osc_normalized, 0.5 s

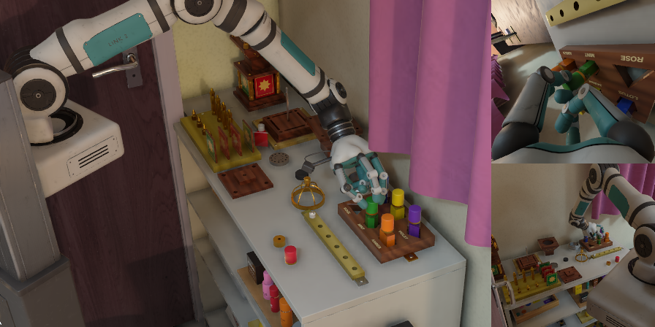R 521 -471 86, -29 -68 -67, 96 -18 -23, 20, tips 0 -16 146, -22 7 87, -9 -14 111, -12 17 149, -39 -13 146. Base. Camera -594 -1286 1115, 57 61 -55, 69 -72 -8

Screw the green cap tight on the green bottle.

[0.019, -0.003, 0.003, 0.052, -0.023, -0.526, 0.93, 0.000, 0.000, 0.000, 0.000, 0.000, 0.000, 0.000, 0.000, 0.000, 0.000, 0.000, 0.000, 0.000, 0.000, 0.000, 0.000, 0.000, 0.000]
